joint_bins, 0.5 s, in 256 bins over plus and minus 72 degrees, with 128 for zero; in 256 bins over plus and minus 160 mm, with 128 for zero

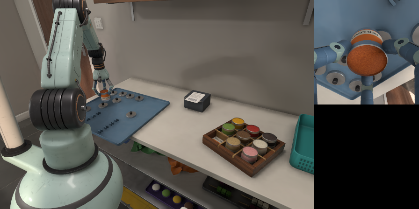R joints -31 40 88 -4 46 -62, 477 294 114, 1 1 -100, -10 100 1, 47, tips 0 -31 146, 27 16 146, -28 17 146. Torso joints 307. Base. Camera -316 -475 605, 77 41 -49, 44 -90 -6

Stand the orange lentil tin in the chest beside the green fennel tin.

147 114 154 130 115 108 57 128 128 128 128 128 128 128 128 128 128 128 128 128
